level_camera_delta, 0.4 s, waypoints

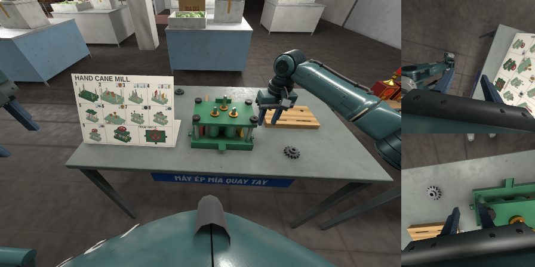R 244 376 428, 1 100 -1, -100 1 -5, 40. L -367 224 208, -1 100 0, 3 0 100, 60. Base. Head 3 46. Camera 1343, 0 72 70, 100 0 0

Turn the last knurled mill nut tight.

R466501508500500500501 L499500500 B500500500
